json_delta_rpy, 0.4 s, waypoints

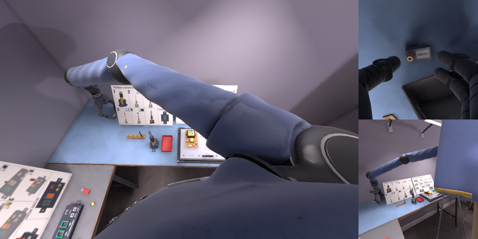R 875 243 829, -10 -6 -99, 62 -78 -1, 56, tips 0 -40 177, 15 39 178, -15 39 178. Base. Head -22 54. Camera 126 -27 1572, 54 -22 -81, -37 -93 0

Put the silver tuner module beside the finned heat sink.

{"arm": {"position": {"x": -0.7, "y": -1.7, "z": -28.4}, "rotation": {"roll": 0.0, "pitch": -0.2, "yaw": 0.0}, "index": {"index_x": 0.0, "index_y": 0.0, "index_z": -0.1}, "middle": {"middle_x": 0.0, "middle_y": 0.0, "middle_z": -0.1}}}
